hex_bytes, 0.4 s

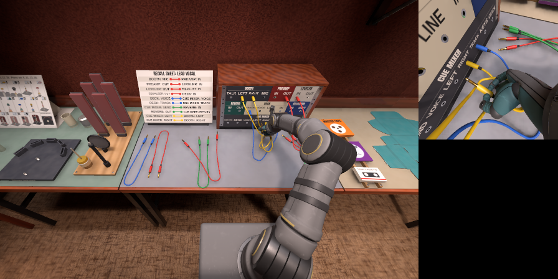R 276 643 623, -55 64 53, 77 64 3, 0, tips 15 32 89, 15 51 91, 5 38 53. Base. Head 0 49. Camera 710, 0 75 66, 100 0 0

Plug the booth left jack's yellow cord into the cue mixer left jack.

84B8408C7800800800FFF800800800800800800800800800800800800800800
